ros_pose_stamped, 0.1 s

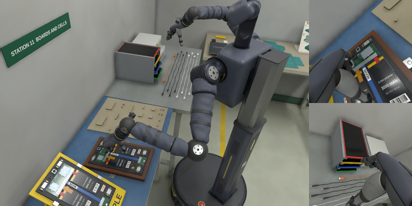R 506 -36 378, 0 0 -100, 100 0 0, 96, tips 15 -12 123, 21 106 124, 4 106 125, -13 107 122, -28 104 102. L 249 613 54, -12 -7 -99, -84 -53 14, 72, tips 16 12 123, 18 -107 123, 7 -43 74, -10 -40 66, -21 -39 60. Base. Camera -428 1019 957, 57 -55 -61, -67 -74 5
right_pose: {position: {x: 0.5059, y: -0.0356, z: 0.3779}, orientation: {x: 0.707, y: 0.707, z: -0.002, w: 0.000}}
right_gripper: {position: 0.0960}
right_thumb: {thumb_x: 0.0149, thumb_y: -0.0120, thumb_z: 0.1231}
right_index: {index_x: 0.0211, index_y: 0.1056, index_z: 0.1242}
right_middle: {middle_x: 0.0039, middle_y: 0.1063, middle_z: 0.1253}
right_ring: {ring_x: -0.0126, ring_y: 0.1067, ring_z: 0.1216}
right_little: {little_x: -0.0282, little_y: 0.1044, little_z: 0.1022}
left_pose: {position: {x: 0.2490, y: 0.6132, z: 0.0538}, orientation: {x: 0.874, y: -0.481, z: -0.034, w: 0.061}}
left_gripper: {position: 0.0721}
left_thumb: {thumb_x: 0.0160, thumb_y: 0.0119, thumb_z: 0.1232}
left_index: {index_x: 0.0182, index_y: -0.1070, index_z: 0.1233}
left_middle: {middle_x: 0.0066, middle_y: -0.0434, middle_z: 0.0744}
left_ring: {ring_x: -0.0096, ring_y: -0.0398, ring_z: 0.0659}
left_little: {little_x: -0.0214, little_y: -0.0392, little_z: 0.0598}
base: {forward: 0.0000, left: 0.0000, turn_left: 0.000}

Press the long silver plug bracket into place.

right_pose: {position: {x: 0.5045, y: -0.0377, z: 0.3784}, orientation: {x: 0.707, y: 0.707, z: 0.000, w: 0.000}}
left_pose: {position: {x: 0.2373, y: 0.5911, z: 0.0787}, orientation: {x: 0.876, y: -0.479, z: -0.028, w: 0.050}}
left_gripper: {position: 0.0726}
left_thumb: {thumb_x: 0.0152, thumb_y: 0.0127, thumb_z: 0.1232}
left_index: {index_x: 0.0158, index_y: -0.1059, index_z: 0.1233}
left_middle: {middle_x: 0.0066, middle_y: -0.0434, middle_z: 0.0745}
left_ring: {ring_x: -0.0097, ring_y: -0.0398, ring_z: 0.0656}
left_little: {little_x: -0.0209, little_y: -0.0394, little_z: 0.0591}
base: {forward: -0.0001, left: 0.0000, turn_left: 0.000}
